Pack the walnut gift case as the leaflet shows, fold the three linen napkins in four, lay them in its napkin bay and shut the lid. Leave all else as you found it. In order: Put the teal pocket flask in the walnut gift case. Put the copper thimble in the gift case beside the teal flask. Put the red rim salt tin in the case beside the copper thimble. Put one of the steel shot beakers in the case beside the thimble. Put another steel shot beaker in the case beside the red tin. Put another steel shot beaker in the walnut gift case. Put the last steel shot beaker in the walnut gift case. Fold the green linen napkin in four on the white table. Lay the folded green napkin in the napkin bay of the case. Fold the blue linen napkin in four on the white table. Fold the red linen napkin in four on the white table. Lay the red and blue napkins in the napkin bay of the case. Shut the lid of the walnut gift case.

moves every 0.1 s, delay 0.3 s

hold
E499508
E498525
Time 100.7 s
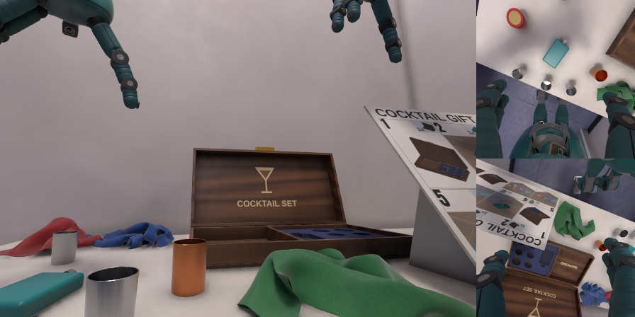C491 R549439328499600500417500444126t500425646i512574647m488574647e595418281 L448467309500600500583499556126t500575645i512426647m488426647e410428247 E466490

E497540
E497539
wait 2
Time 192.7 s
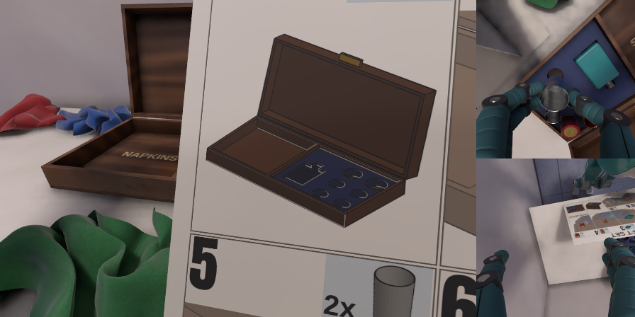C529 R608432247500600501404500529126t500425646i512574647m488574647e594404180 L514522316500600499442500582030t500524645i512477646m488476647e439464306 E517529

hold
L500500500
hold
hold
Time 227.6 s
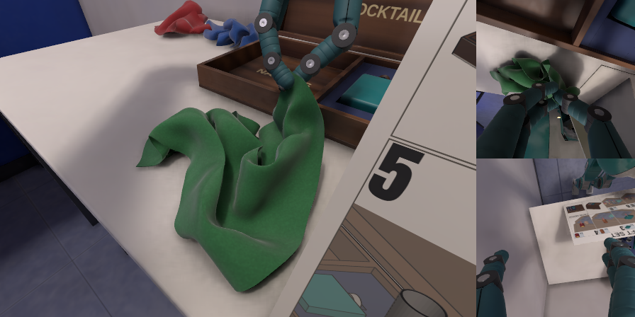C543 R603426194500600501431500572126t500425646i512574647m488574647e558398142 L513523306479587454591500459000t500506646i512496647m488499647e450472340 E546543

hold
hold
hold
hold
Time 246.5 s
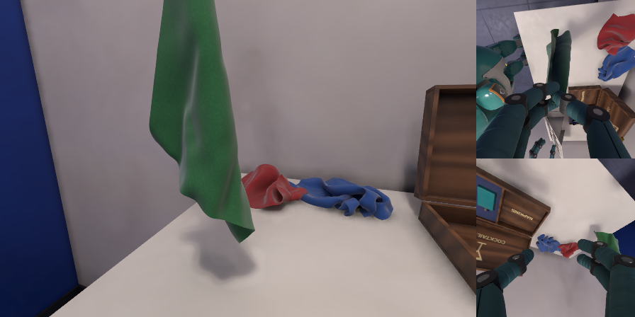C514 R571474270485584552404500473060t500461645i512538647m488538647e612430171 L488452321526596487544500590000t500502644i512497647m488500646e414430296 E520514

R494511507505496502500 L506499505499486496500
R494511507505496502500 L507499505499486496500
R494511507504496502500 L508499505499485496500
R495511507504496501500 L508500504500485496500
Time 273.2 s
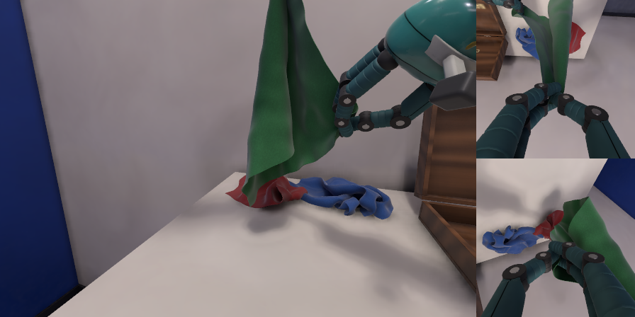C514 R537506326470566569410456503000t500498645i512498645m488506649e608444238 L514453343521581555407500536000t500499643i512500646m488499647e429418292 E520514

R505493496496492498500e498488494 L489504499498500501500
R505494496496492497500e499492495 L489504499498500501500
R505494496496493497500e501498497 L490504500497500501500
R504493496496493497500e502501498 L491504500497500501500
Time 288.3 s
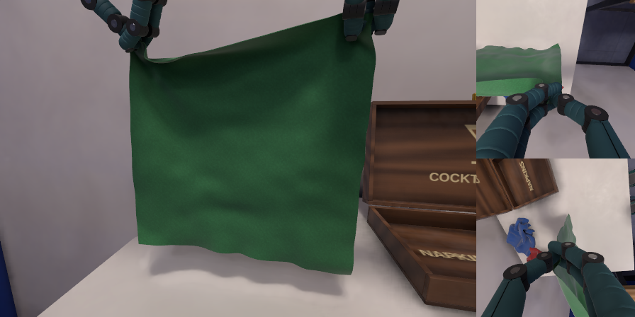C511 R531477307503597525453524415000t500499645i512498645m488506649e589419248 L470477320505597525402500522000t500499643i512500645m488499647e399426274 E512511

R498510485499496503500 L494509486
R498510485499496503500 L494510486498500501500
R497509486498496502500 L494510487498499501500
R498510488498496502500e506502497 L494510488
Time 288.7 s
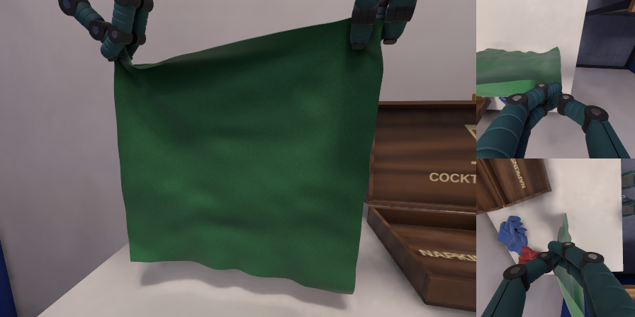C511 R529481301498597524456521412000t500499645i512498645m488506649e594421246 L468481314506597523402501522000t500499643i512500645m488499647e395428272 E512511

R499511493499496502500e506503498 L496511494498500500500
R500512500e505505501 L498512500
R502511506499499501500e502506504 L500511506
R502510509 L501509510
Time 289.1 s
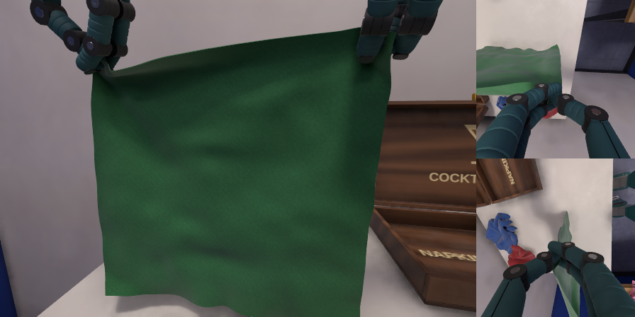C511 R528485295494597522461518410000t500499645i512498645m488506649e596422245 L465485309505598521402500521000t500499643i512500645m488499647e392429271 E512511

R502509511 L502509511
R503509511 L503509510
R503510511 L503510511
R503511512 L502511512
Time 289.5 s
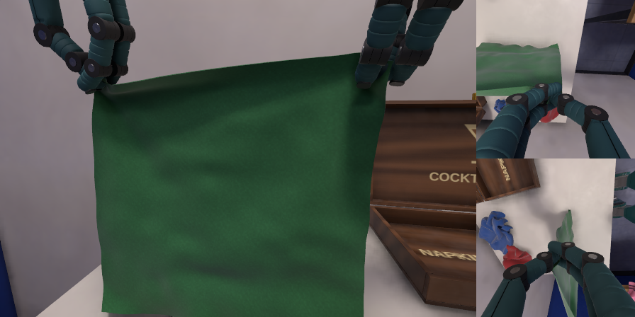C511 R529490297492597521462517409000t500499645i512498645m488506649e597425248 L465489312505598520402500522000t500499643i512500645m488499647e393431273 E512511

R502511513 L502512512e505501505
R502512513 L503512513
R503512512 L503512513
R503511512 L503512513
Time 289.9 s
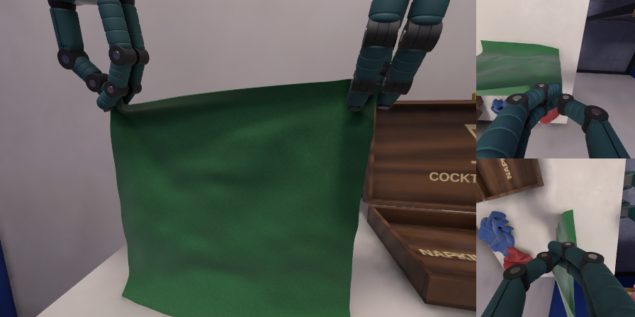C511 R530494303492597521462517409000t500499645i512498645m488506649e596428251 L466494317505598520402500521000t500499643i512500645m488499647e395432276 E512511

R503512513e497505505 L502512512
R503512513 L502513512
R502512513 L503512513
R503514513 L503514513
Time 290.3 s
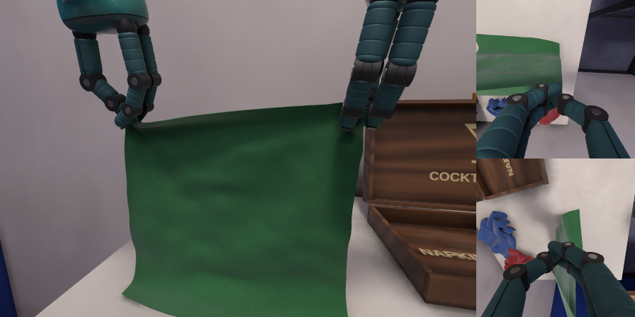C511 R531499308492597521462517409000t500499645i512498645m488506649e595431254 L468499322505598520402500521000t500499643i512500645m488499647e398433279 E512511

R503512513 L503512513
R502512512 L502512512
R502512512 L502512512
R503512513 L503512512
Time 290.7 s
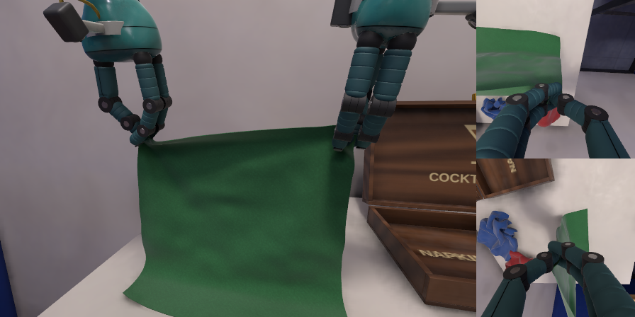C511 R533505314492597521462517409000t500499645i512498645m488506649e594435257 L469505328505598520402500521000t500499643i512500645m488499647e401436282 E512511

R503512513 L503512513
R503512513 L503512513
R503512513 L502512513
R502512513e496506506 L503512513
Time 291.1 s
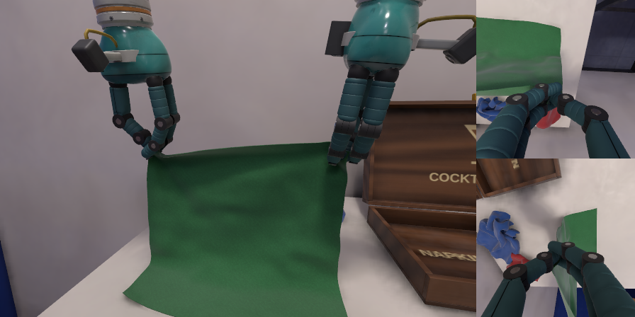C511 R534510319492597521462517409000t500499645i512498645m488506649e593439260 L470510333505598520402501521000t500499643i512500645m488499647e404439286 E512511

R502512512e495506506 L502513512
R503512512e496508506 L502513512
R503511513e496508505 L503510513501500500500
R503513513 L503513512
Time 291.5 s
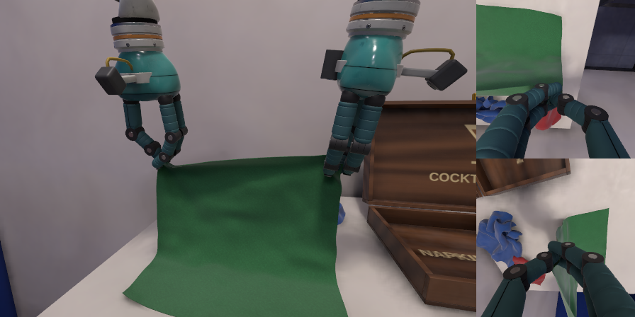C511 R535516325492597521462517409000t500499645i512498645m488506649e591443263 L471515339505598520402501521000t500499643i512500645m488499647e407443289 E512511

R502512513 L503513513
R502512512 L502512513
R502509510 L502510510
R502506507 L502506507
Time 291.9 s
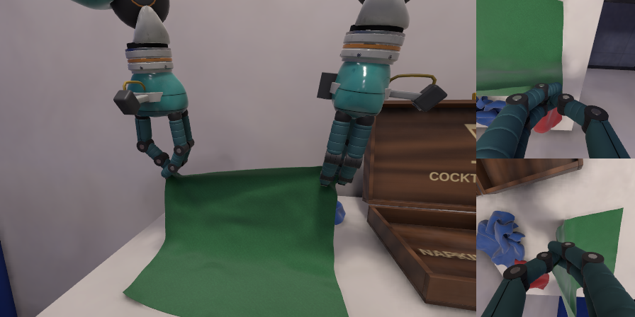C511 R536520330492597521462517409000t500499645i512498645m488506649e589446265 L473520344505598520402500522000t500499643i512500645m488499647e411446292 E512511

hold
hold
R500500500
hold
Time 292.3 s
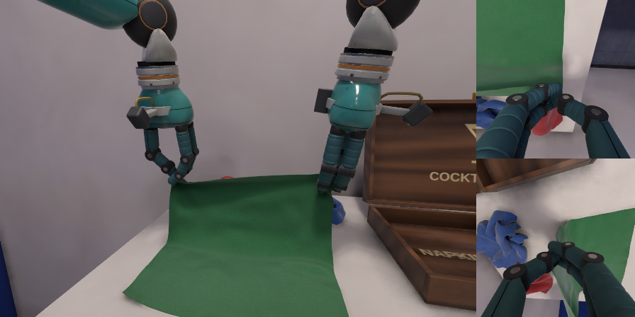C511 R537524334492597521462517409000t500499645i512498645m488506649e587449267 L474524348505598520402500522000t500499643i512500645m488499647e413448293 E512511

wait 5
E500506
E503526
E507555
E510578
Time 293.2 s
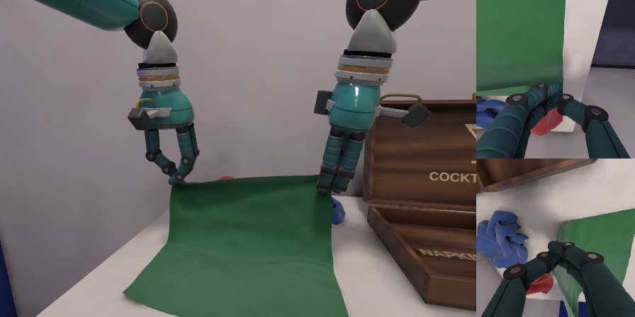C511 R537524334492597521462517409000t500499645i512498645m488506649e587449267 L474524348505598520402500522000t500499643i512500645m488499647e413448293 E512511

E510582
E507563
hold
hold
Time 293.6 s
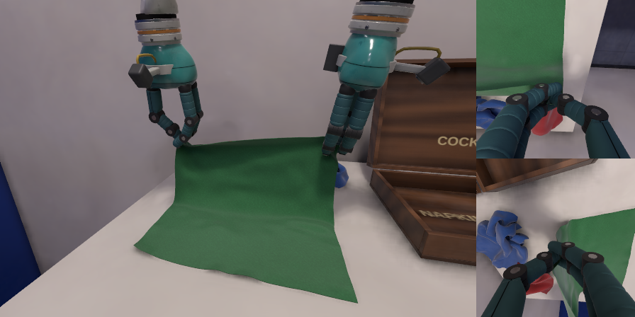C519 R538524338493597521461517410000t500499645i512498645m488506649e588449270 L475524353505598520403500523000t500499643i512500645m488499647e414448299 E513525

hold
hold
hold
hold
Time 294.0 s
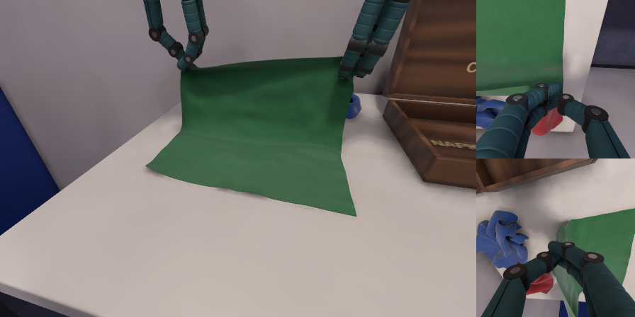C534 R537518336494597522456517412000t500499645i512498645m488506649e583443265 L475518354506598520404500528000t500499643i512500645m488499647e411442303 E514534

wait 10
R499501497 L499501497
R498502493 L498502494
R497503488 L497503490
R495504485 L497504487
R494505484 L496505485
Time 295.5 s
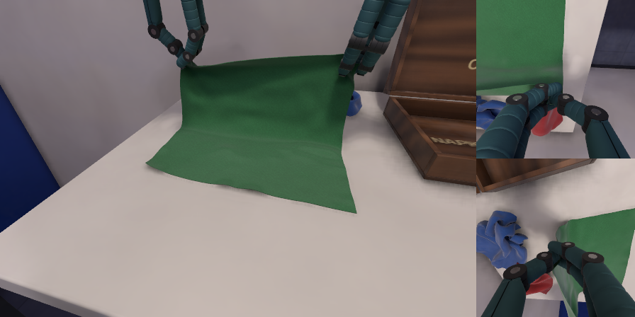C534 R540517333494597522458517411000t500499645i512498645m488506649e589441264 L478517349506598520403500526000t500499643i512500645m488499647e414440298 E514534

R495506484e504495496 L496506485
R496506483e504495496 L496507486
R496507484e504497496 L496507486
R495508484e503498497 L496507486
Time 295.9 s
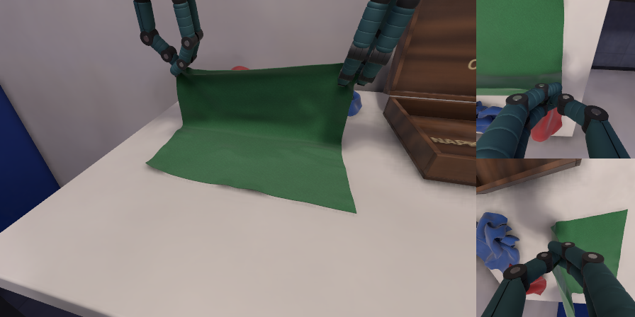C534 R538519326494597522458517411000t500499645i512498645m488506649e591440262 L476519343506598520403500526000t500499643i512500645m488499647e410440297 E514534

R496509484 L497508486
R496510485 L496510487
R496509485 L496509487e496498498
R496509486 L497509487
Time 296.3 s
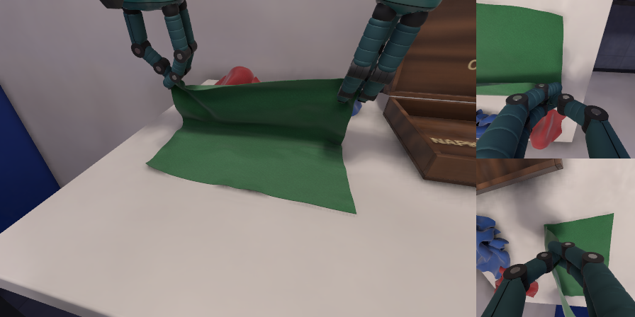C534 R533524321494597522456517412000t500499645i512498645m488506649e587440262 L471524341506598520404500528000t500499643i512500645m488499647e403441301 E514534

R496510487500499501500 L497510488
R497511487 L497511489
R497512488500500500500 L497512490
R497512489 L497512491
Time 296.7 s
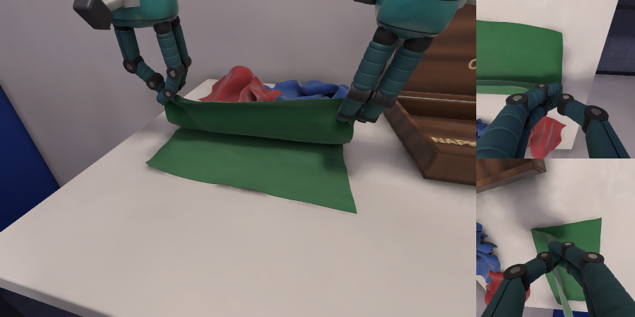C534 R534526313493597522458517411000t500499645i512498645m488506649e593439261 L473526332506598520403500526000t500499643i512500645m488499647e406440295 E514534

R497512490e498501501 L498512491
R497512491 L498512491
R498511491 L498511492
R498512491 L498512492499500500500
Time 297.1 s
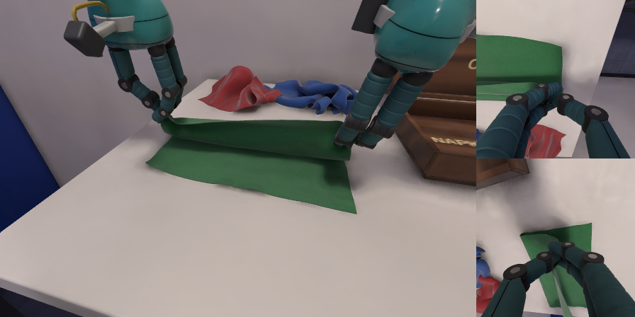C534 R533532308493597522458517411000t500499645i512498645m488506649e593441261 L472531328506598520403500526000t500499643i512500645m488499647e405441295 E514534

R498510493 L499510494
R498510493 L498510494
R499510494 L498510494
R499509495 L499509495
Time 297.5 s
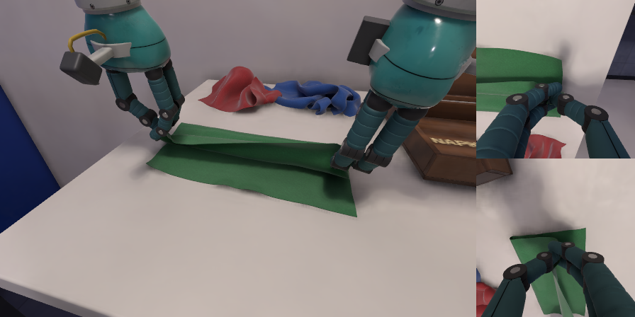C534 R528538307494597522456517412000t500499645i512498645m488506649e588444263 L468538328506598520404500528000t500499643i512500645m488499647e400445300 E514534

R499508495 L499508496
R499508496 L499508497
R499506497 L499506497
R499503498 L500503498
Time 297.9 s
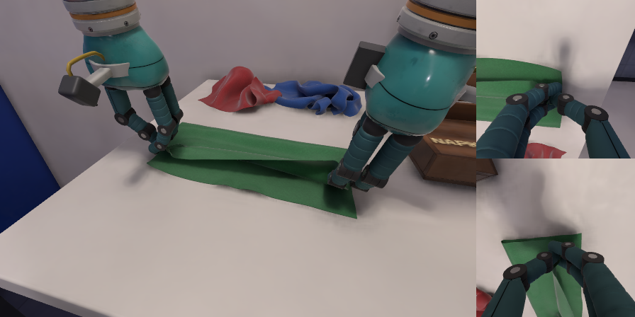C534 R528542305494597522456517412000t500499645i512498645m488506649e588446263 L467542326506598520404500528000t500499643i512500645m488499647e400447301 E514534

hold
hold
hold
R500500501
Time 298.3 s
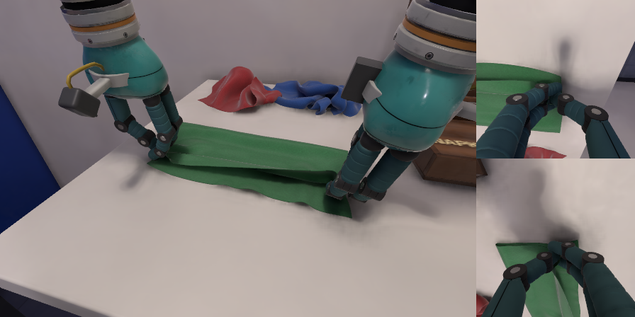C534 R527544304494597522456517412000t500499645i512498645m488506649e588447264 L467543326506598520404500528000t500499643i512501645m488499647e400448301 E514534

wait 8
Rt500515490i500491494m500483490 Lt500489493i500510494m500513492
Rt500497498i500508500m500500496 Lt500507499i500493499m500495498
Rt500480501i500523502m500515498 Lt500519502i500480501m500481500
R500499500t500474502i500521502m500518499 Lt500525504i500475502m500476501
Rt500476502i500522502m500519500 Lt500528506m500475501
Rt500489500m500510500 L500499500t500517502i500488501m500487500
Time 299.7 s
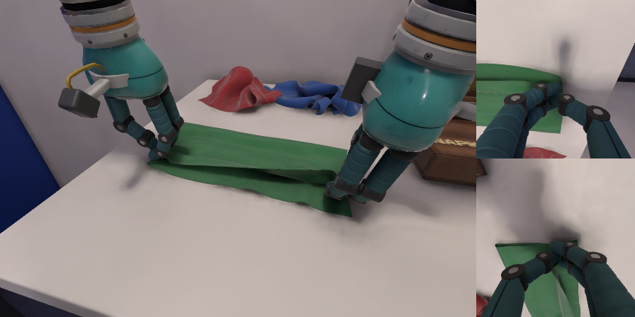C534 R527544304494597522456517412000t500494643i512504644m488509646e588447264 L467543325506598520404500528000t500501640i512497644m488496645e400448301 E514534

Rt500497500 Lt500507500m500495500
Lt500501500m500500501
Lm500501500
R500500499 L500499500
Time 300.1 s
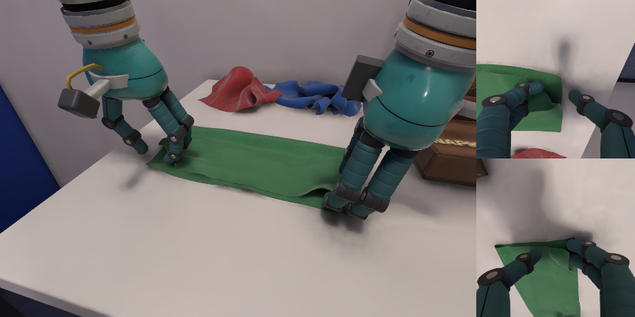C534 R527543304494597522456517412036t500472646i512525646m488526646e588447264 L467543325506598519404500528037t500528646i512475647m488473647e400448301 E514534

hold
R500499499 L500499499
R500499499 L500499499
R499498499 L500498499
hold
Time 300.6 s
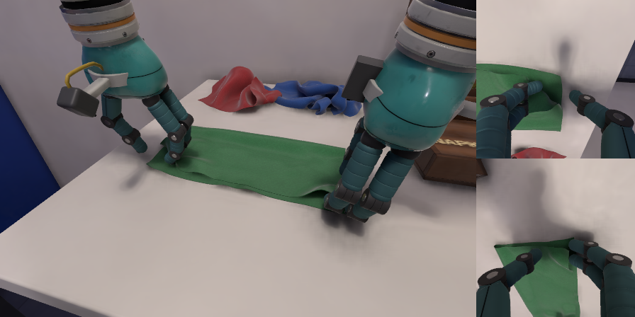C534 R527543303494597522456517412037t500473646i512526646m488526646e588447264 L467543325506598519404500528036t500527646i512474647m488474647e400448301 E514534

R500499499 L499499499
hold
R500499499 L500499500
hold
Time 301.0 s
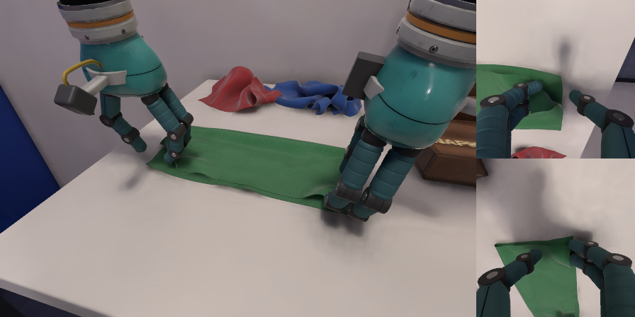C534 R527542303494597522456517412037t500473646i512526646m488526646e588447263 L467542325506598519404500528036t500527646i512474647m488474647e400447301 E514534

hold
hold
R500498500t500494500i500506500m500506500 L499497500t500506500i500494500m500494500
R501494499t500486500i500514500m500514500 L499494499t500514500i500486500m500486500
R501488498t500485500i500516500m500516500 L498488498t500516500i500484500m500484500
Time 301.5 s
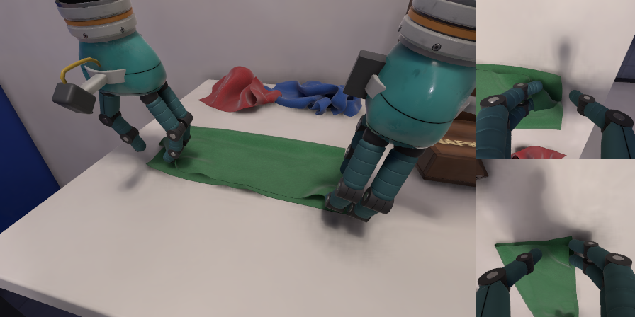C534 R527542303494597522456517412037t500473646i512526646m488526646e588446263 L467542325506598519404500528036t500527646i512474647m488474647e400447301 E514534

R501484497t500489500m500511500 L498485497t500511500e496488495
R501482497 L498482497
R502481497499499500500e502485494 L497481497500501500500
R503477498496498499500 L497477498498503501500
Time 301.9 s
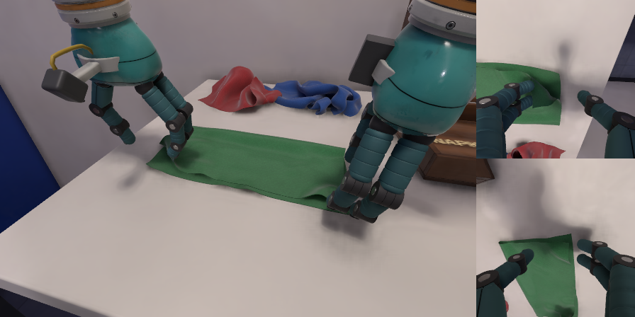C534 R527537302494597522456517412066t500458646i512541647m488541647e589443262 L466537324506598520404500528066t500542646i512459647m488459647e398444299 E514534

R505474499493498497500 L497475498496505501500
R506471500491497497500 L497471500495507501500
R507472500490497496500 L496471500495508502500
R506474500491497496500 L497474500495507503500
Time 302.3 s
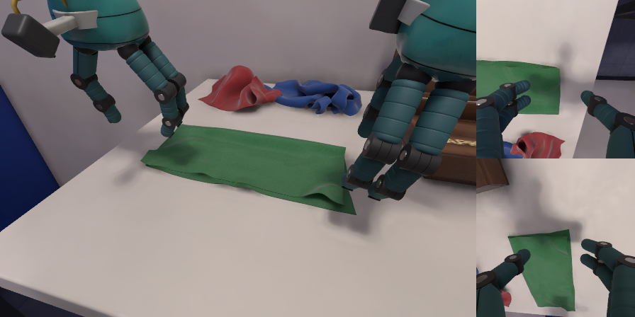C534 R533526299495598517461513409070t500456646i512543646m488542647e595435258 L468526319506598517405500530069t500544646i512457647m488457647e399438291 E514534

R504479500492497497500 L498479500496506502500
R503485500494498498500 L498485500497504501500
R502491500496499499500 L498491500498503501500e501493497
R501496500 L499496500e502496499
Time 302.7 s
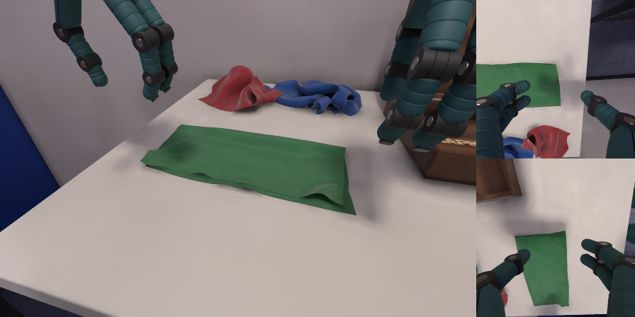C534 R535515298498600503465503406070t500456646i512543646m488542647e594432257 L467515319504599510408500540070t500544646i512457647m488457647e397434288 E514534

Le501499500
hold
R500500500
L501500500t500496500i500504500m500504500
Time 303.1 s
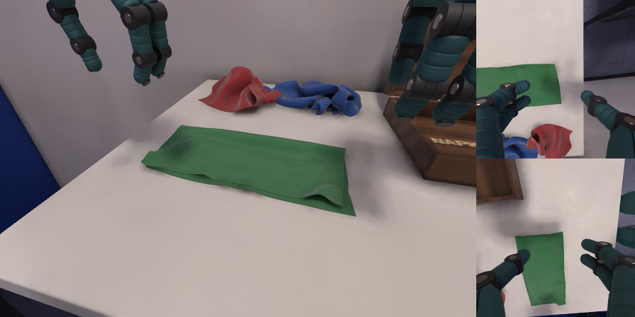C534 R532514300499600500464499407070t500456646i512543646m488542647e588433258 L463514322504600508410500544070t500544646i512457647m488457647e393434293 E514534

R502499499 L504500500t500488500i500512500m500512500
R505499499 L508500499t500488500i500512500m500512500
R510498498 L515501499499499500500t500488500i500512500m500512500
R514497496 L522501498499498501500t500495500i500504500m500504500
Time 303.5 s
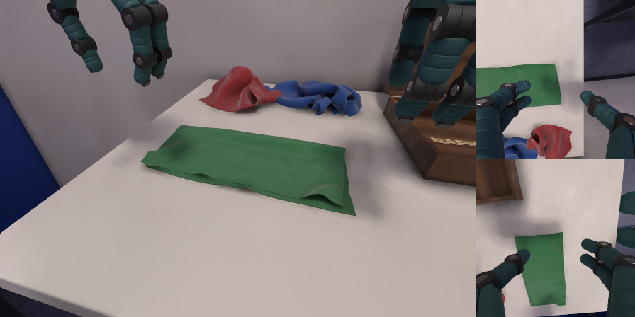C534 R536513298499600500466500406070t500456646i512543646m488542647e594431257 L467513319504600508409500542061t500540646i512461647m488461647e398433288 E514534

R519496495e512495488 L530502497499498501500t500493498i500506499m500506499
R522495494 L536502497498498501500t500496500i500504500m500503500
R524494494 L539502497498498501500t500496500i500505500m500505500
R525494494 L539502497498498500500t500497500i500503500m500503500
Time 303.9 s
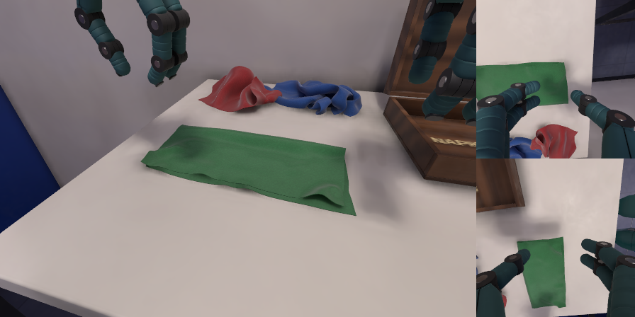C534 R542511296499600500466500406070t500456646i512543646m488542647e598430253 L476513318503600506409500540040t500529645i512471647m488472647e407433292 E514534

R525494494 L539502497499498500500t500487496i500511497m500511497
R524494494 L539502497499497500500t500497499i500503499m500502499e539500507
R524495494 L540501497499497500500t500503501i500499501m500499501
R524495493 L540501497498498500500
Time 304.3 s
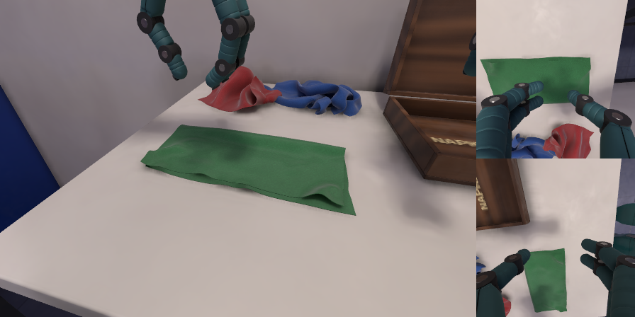C534 R553504294499600500467500406070t500456646i512543646m488542647e606425246 L493509317501600503407500537027t500522644i512478646m488478646e423429298 E514534

R524495493500500499500 L538504496498498501500
R523494495e511497483 L537505497499498501500i500499500
R522494495 L536508496499498500500
R520495495 L533512495
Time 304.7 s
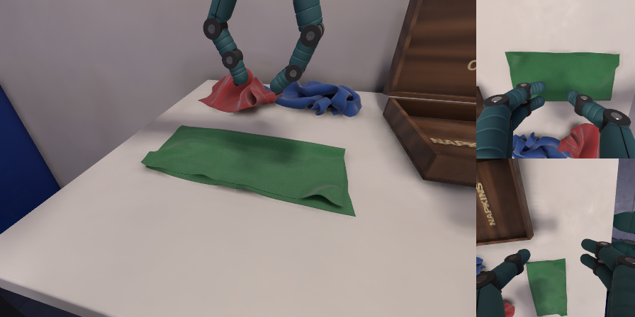C534 R558508292499600500464500407070t500456646i512543646m488542647e606431238 L506516318500600501407500536030t500524645i512478647m488477647e435437304 E514534

R518494496 L531514495
R516496496 L529517496501499500500
R514497496 L524520496
R512497497 L519522497
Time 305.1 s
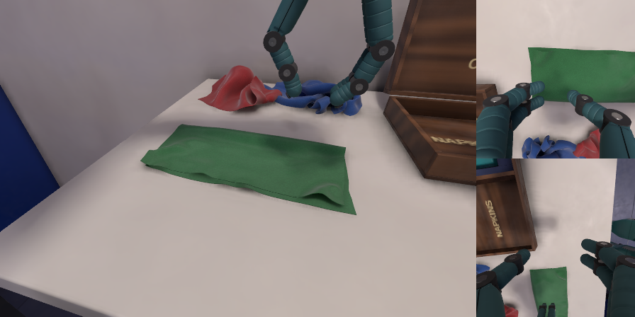C534 R572504288499600500466500406070t500456646i512543646m488542647e616429231 L525519313500600499405500532030t500524645i512477647m488477647e454440300 E514534

R507498498 L512523498500500499500
R503499499 L506521499
R501500500 L502516499
L501510499
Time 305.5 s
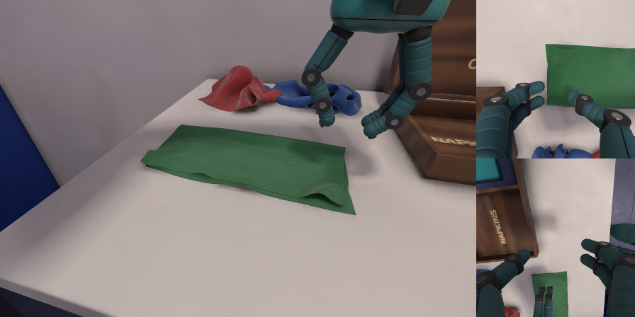C534 R577498287499600500467500406070t500456646i512543646m488542647e619425228 L534524312500600500405500531030t500524645i512477647m488477647e464442299 E514534

L500505500
hold
hold
hold
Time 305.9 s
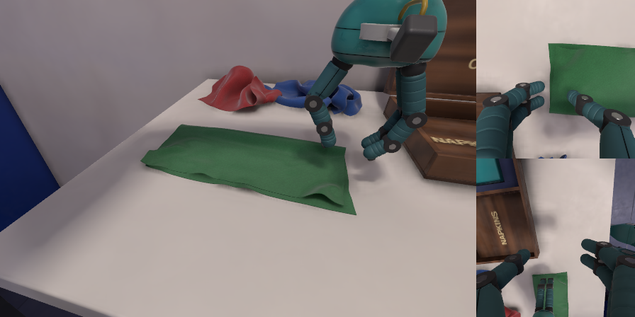C534 R577503287500600500466500406070t500456646i512543646m488542647e618430227 L534533311500600500405500531030t500524645i512477647m488477647e465449299 E514534

L500503500
L500506500
L500510499
L500511499
L500512499
L500511499
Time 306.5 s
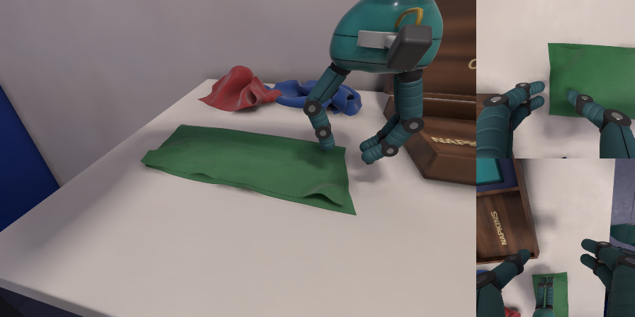C534 R577503287500600500466500406070t500456646i512543646m488542647e618430227 L534535311500600500405500531030t500524645i512477647m488477647e465451300 E514534

L500509499
L500507500
L500506500
L500505500
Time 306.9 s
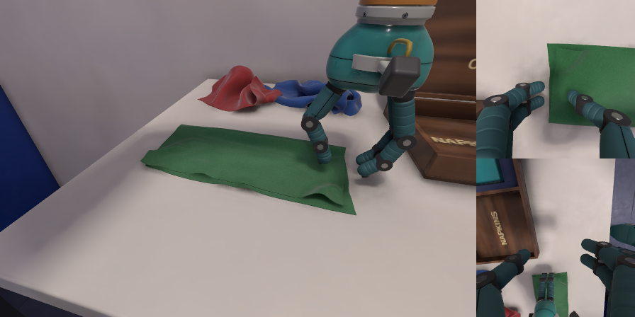C534 R577503287500600500466500406070t500456646i512543646m488542647e618430227 L534540311500600500405500531030t500524645i512477647m488477647e466454300 E514534

L500504500
L500504500
hold
hold
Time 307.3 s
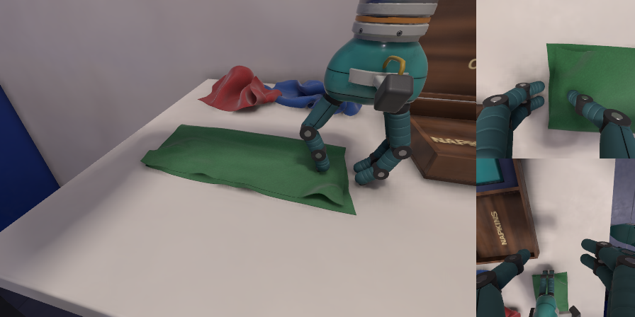C534 R577503287500600500466500406070t500456646i512543646m488542647e618430227 L534543311500600500405500531030t500524645i512477647m488477647e466455300 E514534

hold
L499502500t500497500i500504500m500504500
L498502500t500496500i500505500m500505500
L497502500t500496500i500505500m500505500
L497502501t500496500i500505500m500505500
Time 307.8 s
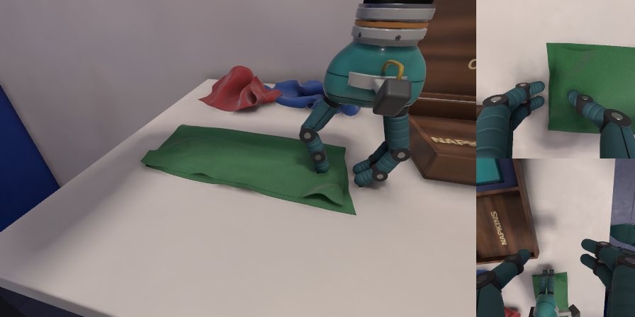C534 R577503287500600500466500406070t500456646i512543646m488542647e618430227 L534543311500600500405500531029t500524645i512478647m488477647e466455300 E514534

L497502501t500496501i500505500m500505500
L497502501t500496501i500505500m500505500
L497502501t500496501i500505500m500505500
L497502500t500495500i500505500m500505500
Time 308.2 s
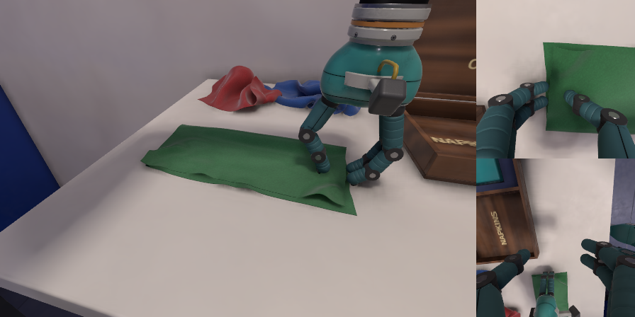C534 R577503287500600500466500406070t500456646i512543646m488542647e618430227 L533543311500600500405500531018t500519645i512484647m488483647e465455300 E514534

L497502500t500495500i500505500m500506500
L497502500t500495500i500506500m500506500
L497502501t500495500i500506500m500506500
L497502501t500495500i500506500m500506500
